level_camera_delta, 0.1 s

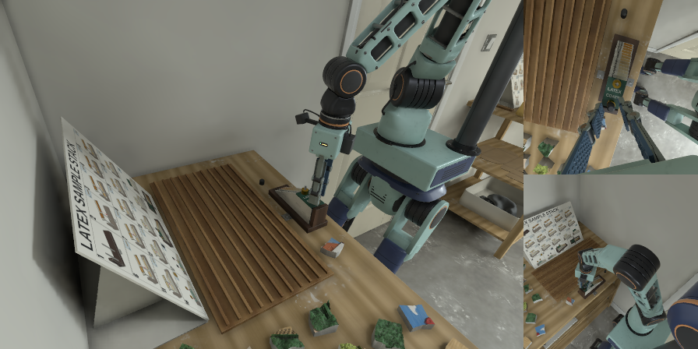R 168 426 588, -1 100 0, 48 0 88, 33. Base. Camera 533, 4 55 84, 100 -7 0

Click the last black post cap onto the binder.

R498491501 B500500500
